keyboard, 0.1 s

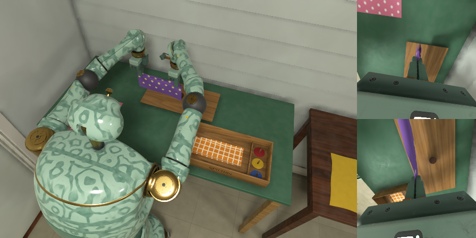R 13 841 843, 0 100 -1, 38 1 92, 2. L -176 842 923, 0 100 0, 38 0 92, 2. Base. Camera 1035, 2 80 60, 100 -3 0

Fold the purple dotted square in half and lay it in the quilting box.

R> x2 L> x2 B -10 -25 -0.7
